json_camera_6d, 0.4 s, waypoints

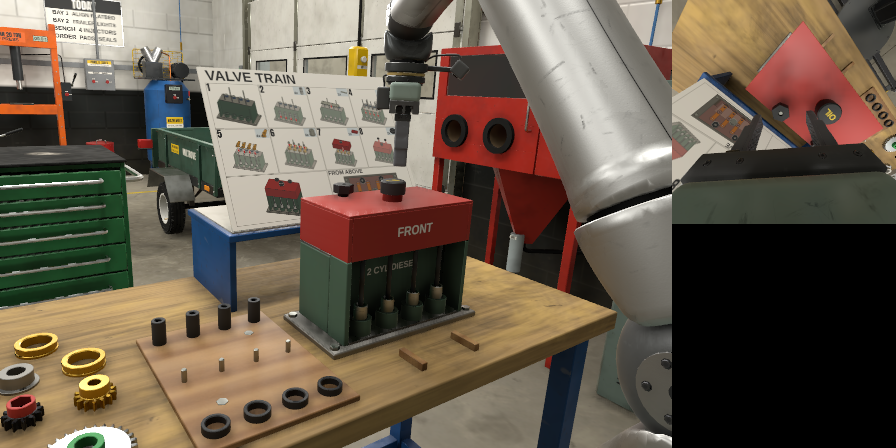R 109 -116 852, -4 96 26, -11 26 -96, 63. Base. Camera 366, 4 -97 -26
{"arm": {"position": [0.109, -0.116, 0.852], "rotation": [0.993, 0.067, -0.094, -0.109, 0.257, -0.960], "gripper": 0.063}, "base": [0.000, 0.000, 0.000]}

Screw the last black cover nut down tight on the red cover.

{"arm": {"position": [0.150, -0.152, 0.782], "rotation": [0.993, 0.066, -0.094, -0.108, 0.255, -0.961], "gripper": 0.079}, "base": [0.000, 0.000, 0.000]}
